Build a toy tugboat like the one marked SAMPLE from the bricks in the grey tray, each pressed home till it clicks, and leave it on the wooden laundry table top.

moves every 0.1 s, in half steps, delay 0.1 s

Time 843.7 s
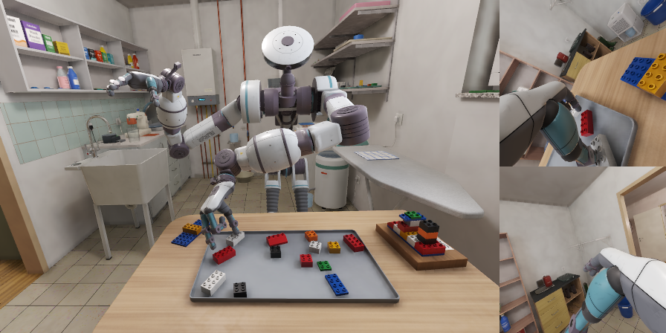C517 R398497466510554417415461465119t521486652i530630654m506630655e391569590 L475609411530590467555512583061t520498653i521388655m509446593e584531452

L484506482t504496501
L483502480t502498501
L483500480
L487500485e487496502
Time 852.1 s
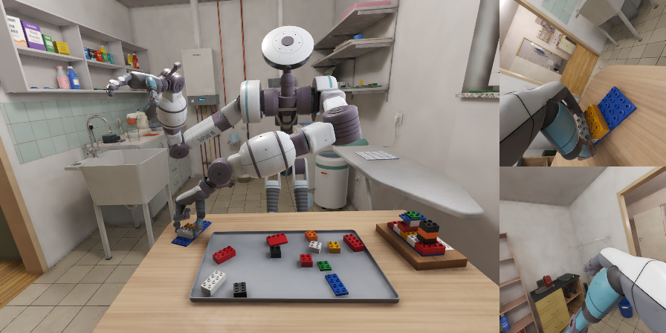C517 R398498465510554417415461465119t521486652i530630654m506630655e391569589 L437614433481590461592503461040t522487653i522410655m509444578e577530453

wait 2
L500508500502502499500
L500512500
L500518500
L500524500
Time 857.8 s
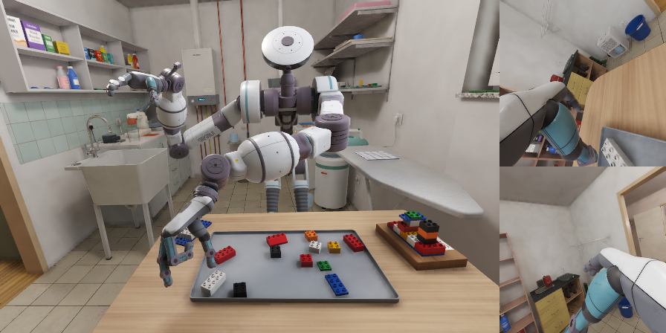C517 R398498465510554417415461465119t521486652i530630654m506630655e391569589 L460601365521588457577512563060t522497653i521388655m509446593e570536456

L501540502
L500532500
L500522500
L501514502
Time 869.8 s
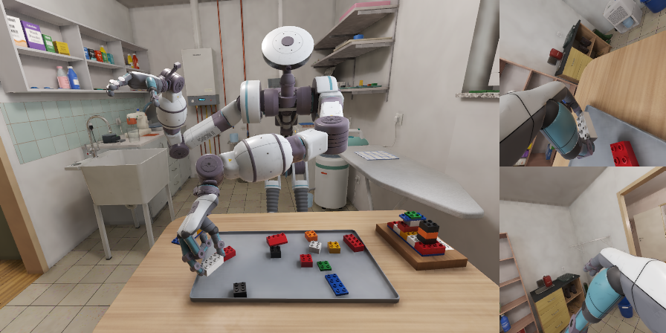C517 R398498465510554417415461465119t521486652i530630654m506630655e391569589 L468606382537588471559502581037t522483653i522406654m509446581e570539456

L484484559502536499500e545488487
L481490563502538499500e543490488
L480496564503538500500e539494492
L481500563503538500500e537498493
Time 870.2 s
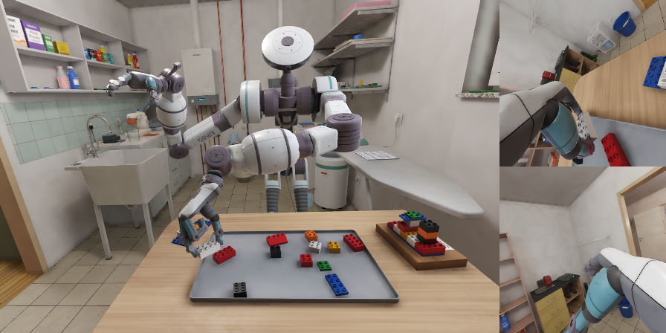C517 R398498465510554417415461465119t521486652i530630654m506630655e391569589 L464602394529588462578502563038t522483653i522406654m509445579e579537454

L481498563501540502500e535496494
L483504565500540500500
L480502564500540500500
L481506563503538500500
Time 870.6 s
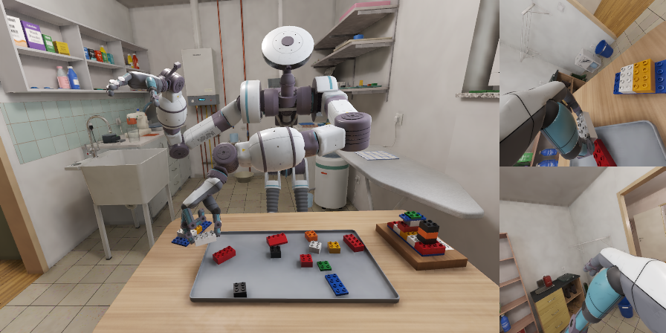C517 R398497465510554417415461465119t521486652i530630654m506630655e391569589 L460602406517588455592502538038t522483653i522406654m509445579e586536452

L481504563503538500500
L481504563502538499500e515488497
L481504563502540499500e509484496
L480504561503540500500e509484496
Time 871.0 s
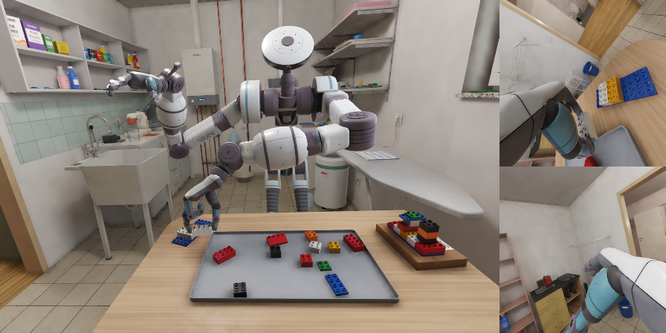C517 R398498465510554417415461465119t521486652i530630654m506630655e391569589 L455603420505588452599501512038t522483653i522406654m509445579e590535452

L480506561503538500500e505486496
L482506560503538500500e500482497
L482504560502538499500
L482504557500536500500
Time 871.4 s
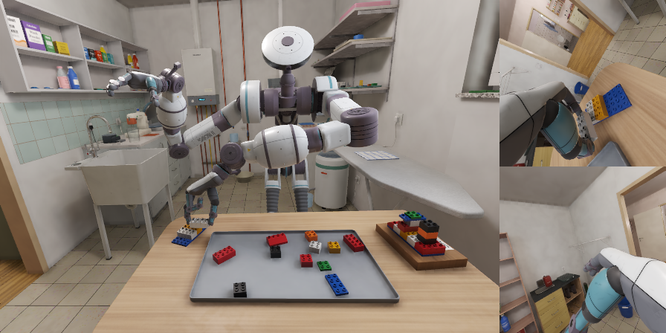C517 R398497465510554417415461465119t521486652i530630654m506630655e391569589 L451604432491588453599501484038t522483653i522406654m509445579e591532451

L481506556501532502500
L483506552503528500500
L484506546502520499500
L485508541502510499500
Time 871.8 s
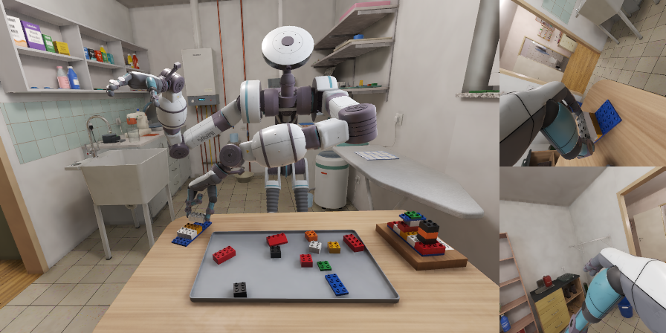C517 R398498465510554417415461465119t521486652i530630654m506630655e391569589 L447605444481588457593502463038t522483653i522406654m509445579e590529451

L492512526e488504501
L495512511
L498508501
L500504500
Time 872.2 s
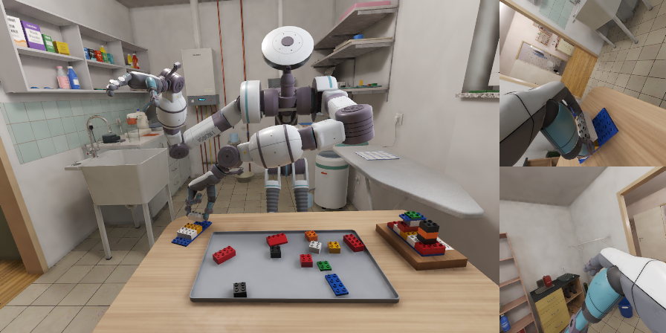C517 R398498465510554417415461465119t521486652i530630654m506630655e391569589 L445607449480588457592501460038t522483653i522406654m509445579e587530451

hold
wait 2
L500506497500502500500
L500512497
L500520497
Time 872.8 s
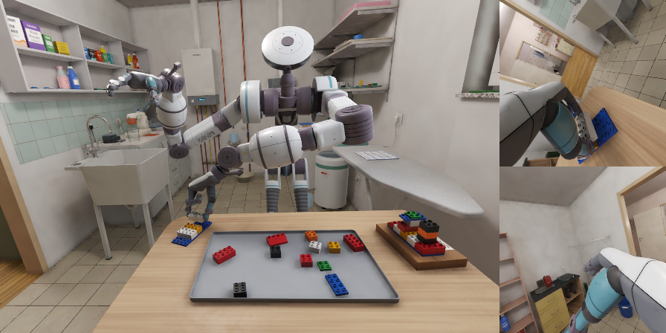C517 R398498465510554417415461465119t521486652i530630654m506630655e391569589 L445607448480588458592502460038t522483653i522406654m509445579e587530451

L499522498
L499520498
L499516498
L499514496
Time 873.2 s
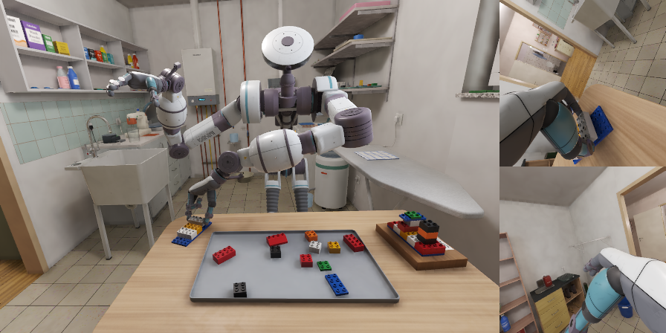C517 R398498465510554417415461465119t521486652i530630654m506630655e391569589 L445612448480588458591501460038t522483653i522406654m509445579e587533452

L499510496
L499506498
L500504500
L500504500
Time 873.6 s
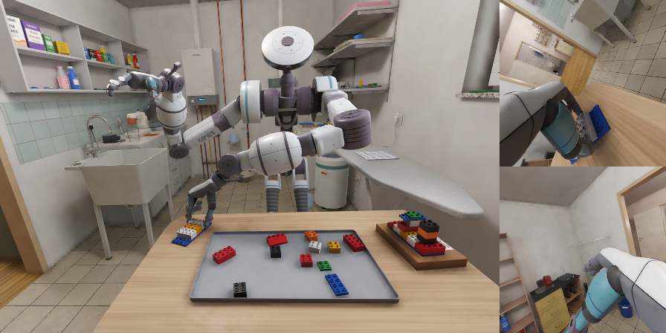C517 R398498465510554417415461465119t521486652i530630654m506630655e391569589 L445614447480588458591502460038t521483653i522406654m509445579e587534452

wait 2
L500508500
L500514500
L500518500
L499524498
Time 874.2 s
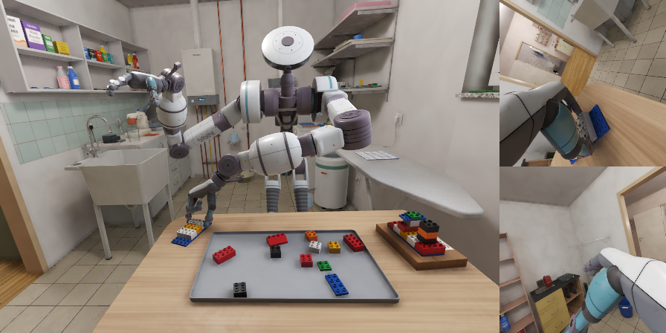C517 R398497466510554417415461465119t521486652i530630654m506630655e391569589 L445614447480588457591502460038t521483653i521406654m509445579e587535452

L499530498
L499532498
L500530497
L500532497
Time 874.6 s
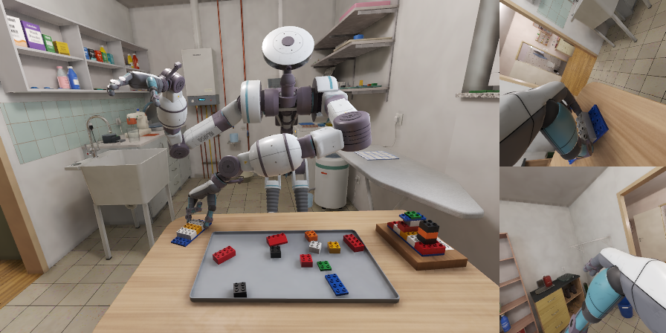C517 R398497466510554417415461465119t521486652i530630654m506630655e391569589 L444615448479588457592502460038t520484653i522407654m509445579e586536452

L500532497502502499500
L500530497
L500524497
L500516497
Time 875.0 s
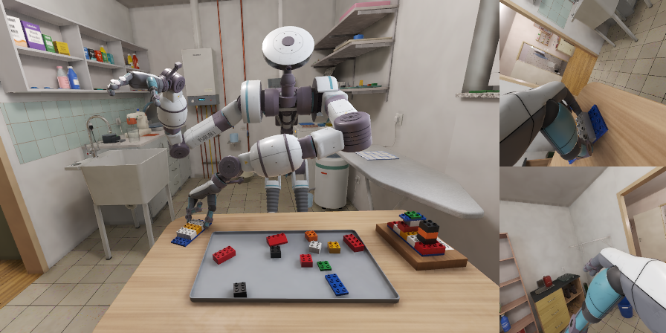C517 R399497466510554417415461465119t521486652i530630654m506630655e391569589 L444615448479588457592503460038t519484653i522407654m509445579e587537452

L500510497e496490498
L500506497
hold
hold
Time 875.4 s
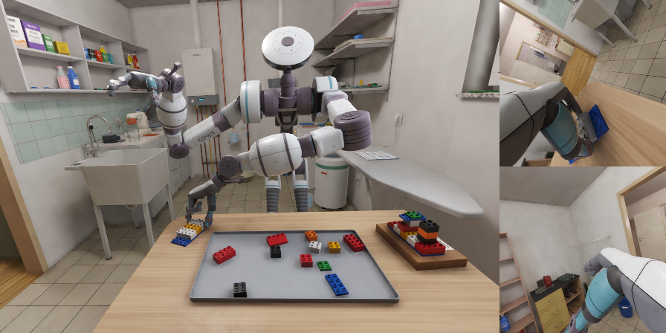C517 R398498466510554417415461465119t521486652i530630654m506630655e391569589 L444615448479588458592502460038t520484653i522407654m509445579e586535452

L500504500t502473496i503525495
L500502500t500491499i501509499
Lt500501500i500499500
L500500500
L500494500
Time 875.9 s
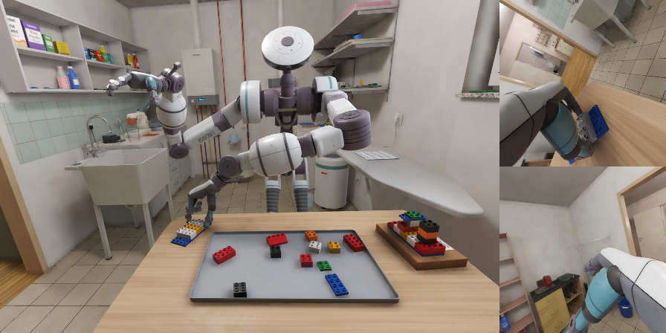C517 R398498465510554417415461465119t521486652i530630654m506630655e391569589 L444615448479588458591502459040t520485653i521405654m509445579e586535452

L500486500t500501500i501500500
L500472500t500502500i500498500
L503460500t500505500i500492500m500501504
L510450497500496500500t501507500i500489500m500501508
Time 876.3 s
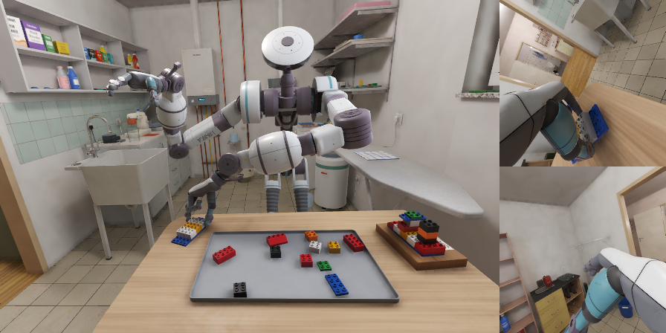C517 R398498465510554417415461465119t521486652i530630654m506630655e391569589 L444612448479588458591502459043t520487653i522404654m509445579e587533452

L521452492502492499500t501508500i500488500m500502509
L540458483502488499500t501507500i500490500m500500508e538474495
L557464476502482499500t500504500m500500506e555480494
L575474470502476499500e571492495
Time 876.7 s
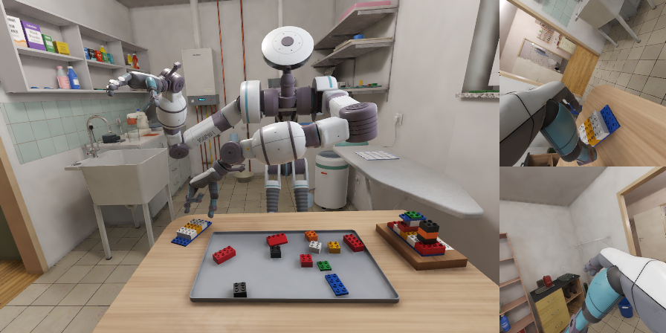C517 R398498465510554417415461465119t521486652i530630654m506630655e391569589 L449602446482589457593502464057t521496653i522390654m509447589e592527450

L587488466503474500500e580504498
L593492462503472500500
L595498461502470499500
L596504462502470499500
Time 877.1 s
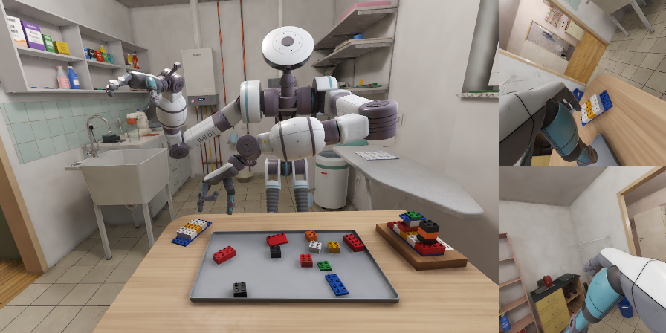C517 R398497465510554416415461465119t521486652i530630654m506630655e391569589 L467598439490589456598503482060t521497653i522387654m509446592e608527450

L595506461502472499500e581510513
L595504461503472500500e578506515
L595506461503470500500e575506518
L593508462503470498500
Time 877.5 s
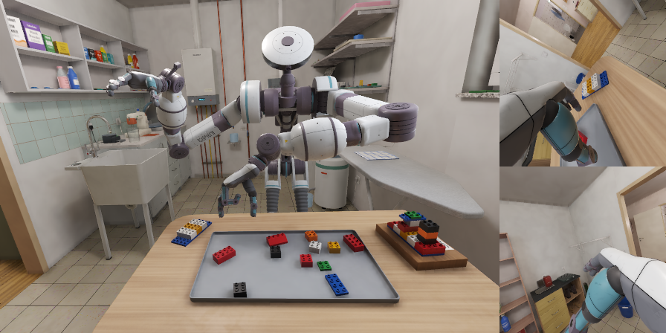C517 R398497465510554416415461465119t521486652i530630654m506630655e391569589 L487598431499590456600503503060t521497653i522387654m509446592e626530453

L589506463502472499500
L580506467502478499500
L569508472502482499500
L554506478500488500500e541498515
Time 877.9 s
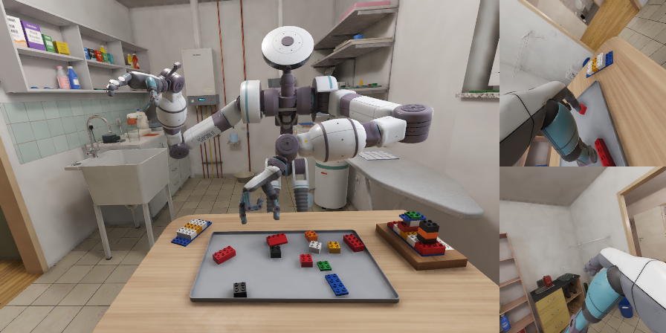C517 R398498465510554417415461465119t521486652i530630654m506630655e391569589 L506600423507591459597502522060t521497653i522387654m509446592e640532457

L543506484500494500500
L526506488
L515506494
L506506498
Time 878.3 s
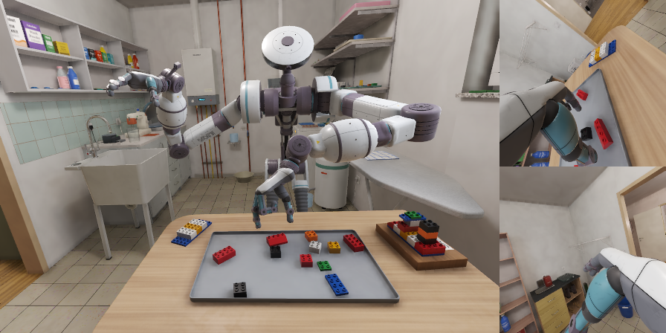C517 R398497465510554417415461465119t521486652i530630654m506630655e391569589 L516601420509591459596503527060t521497653i522387654m509446592e648532460

L502502499500498500500
hold
hold
L500508497t500497500i500503500
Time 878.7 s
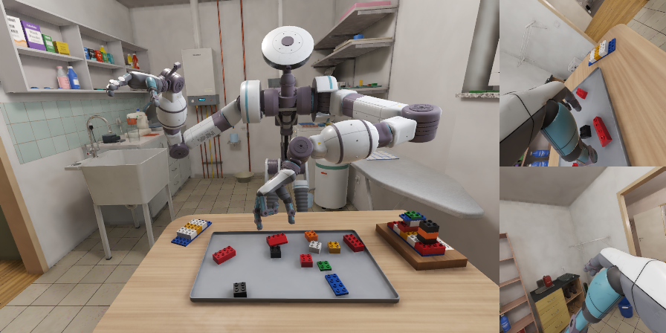C517 R398498465510554417415461465119t521486652i530630654m506630655e391569589 L517602419510591459596502528060t521497653i522387654m509446592e648533460

L499520496t500494500i500506500
L499538496502498499500t500494500i500506500
L499548498t500495500i500506500
L499550498t500495500i500506500e494526502
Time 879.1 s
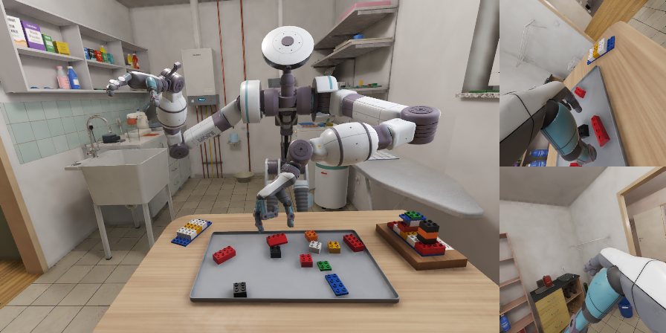C517 R398498465510554417415461465119t521486652i530630654m506630655e391569589 L517606419510591460596502529053t521493653i522392654m509446592e647535460

L499540498t500495500i500506500e494520502
L498528501t500495500i500505500e497514502
L500516503t500495500i500505500
L500508500t500496500i500505500
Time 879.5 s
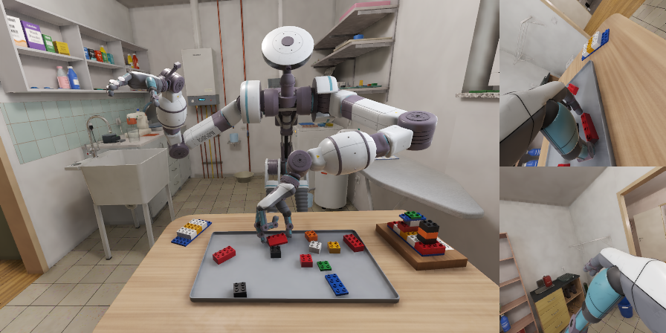C517 R398497465510554417415461465119t521486652i530630654m506630655e391569589 L516614419511591460596502529044t521487653i522399654m509446592e646540461

Lt500496500i500505500
Lt501500500i500501500
Lt501488499i501511499m500500498
Lt502475496i503524496m500500496
Lt502466494i504532493
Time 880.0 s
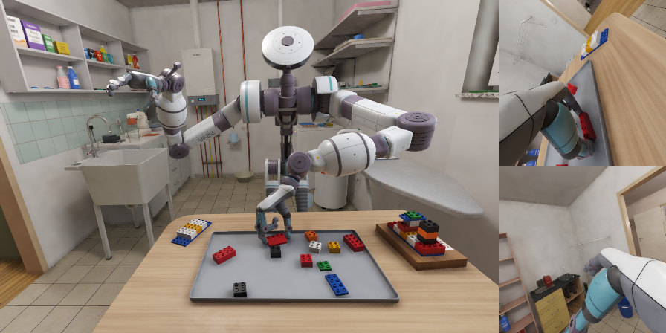C517 R398498465510554417415461465119t521486652i530630654m506630655e391569589 L516615419511591460596502529038t521483653i521404654m509446591e646540461

Lt502468494m500500496
L500494500t502466493i505533492m500500496
L500484500t503466493m500500496
L497470500m500500496
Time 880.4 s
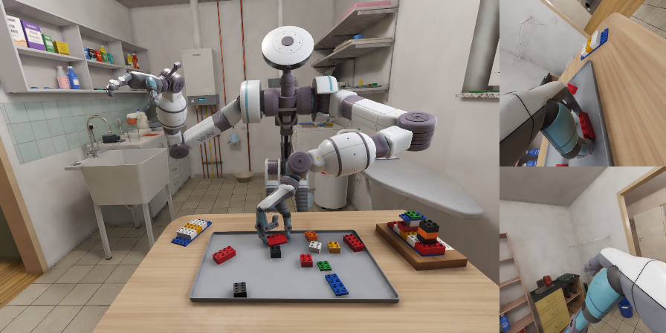C517 R398498465510554417415461465119t521486652i530630654m506630655e391569589 L516615419511591460596502529036t521482653i521405654m509446586e646540461

L491460501500502500500
L474458504500508500500m500500496
L455462506500512500500
L435468505500518500500e451470476
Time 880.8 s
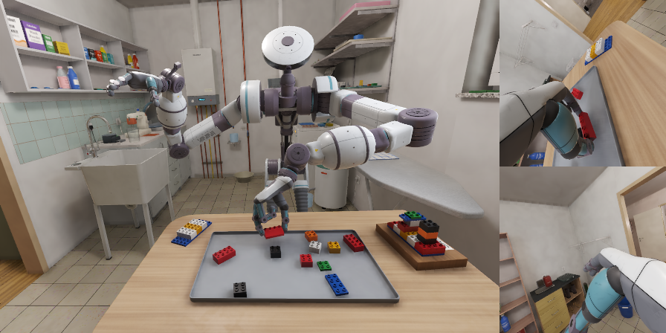C517 R398497465510554417415461465119t521486652i530630654m506630655e391569589 L513607419509591460597502526036t521482653i521405654m509446581e645536460

L419476507500524500500m500499498e436470473
L406486507500528500500e426474472
L400496509500528500500e418482476
L397496508500528500500e413482479
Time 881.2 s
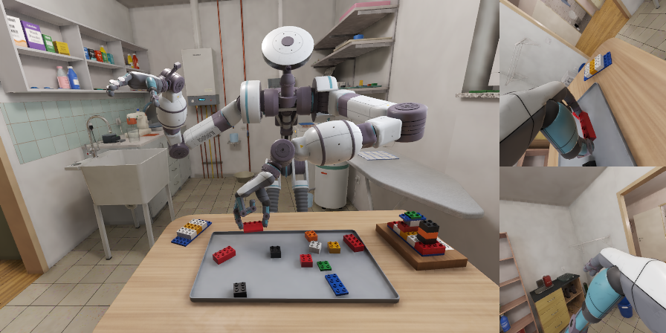C517 R398498465510554417415461465119t521486652i530630654m506630655e391569589 L495603420502591459600502509037t521482653i521405654m509445579e633531454

L397502508500530500500e410486481
L397506508500530500500e408488485
L397506508501530502500e409488490
L397502508500530503500e405490495
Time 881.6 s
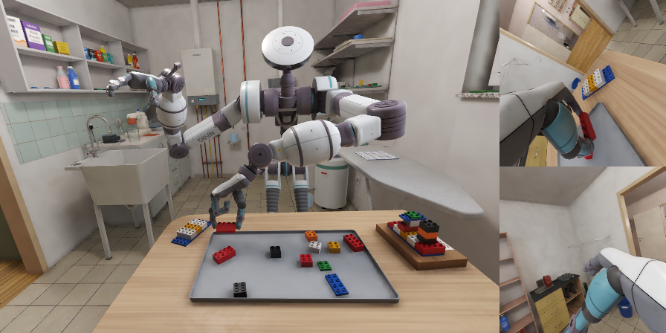C517 R398498465510554417415461465119t521486652i530630654m506630655e391569589 L473603422494591459599501487037t521482653i521405654m509445579e613527450

L398506510500528500500
L400504509500528500500
L404504508501528502500
L416506507500522503500
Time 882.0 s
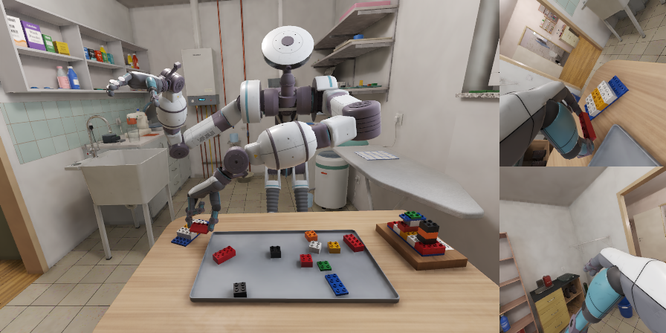C517 R398498465510554417415461465119t521486652i530630654m506630655e391569589 L451604424486591462594501467037t521482653i521405654m509445579e593527450

L428506506498516501500e431522513
L444506504498510501500
L457504502e459524512
L476508500e478532511
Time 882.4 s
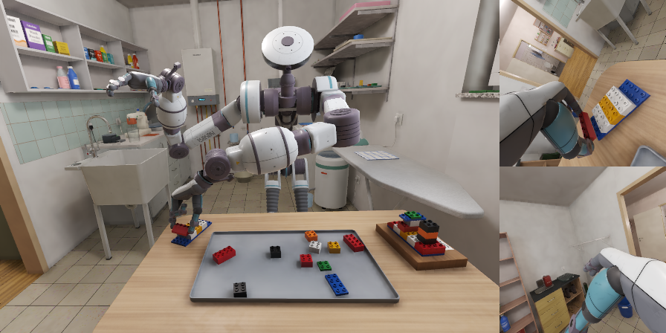C517 R398498465510554417415461465119t521486652i530630654m506630655e391569589 L437605425481591464590502457037t521482653i521405654m509445579e577532453

L491512501e491532509
Le501526504
L500504500e502522503
Le502522503
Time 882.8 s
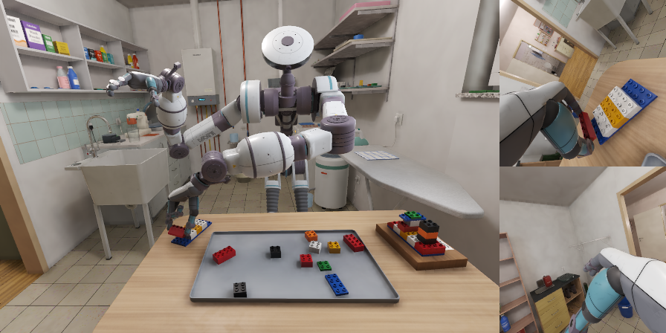C517 R398498465510554417415461465119t521486652i530630654m506630655e391569589 L434607425481591464590502457037t521482653i521405654m509445579e575538455

hold
Le502512503
hold
hold
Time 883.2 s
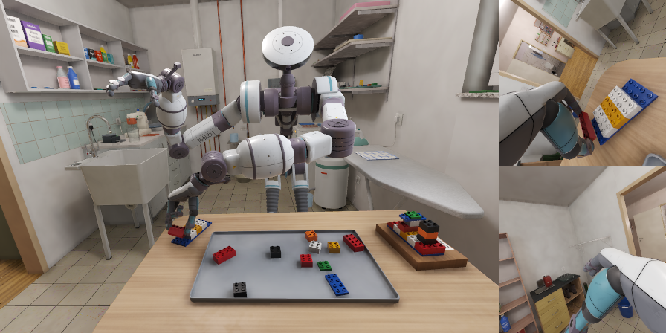C517 R398497465510554417415461465119t521486652i530630654m506630655e391569589 L434607425481591463590502457037t521482653i521405654m509445579e575542456

hold
L501506502500498497500
L502510503499498496500
L501516504499498496500
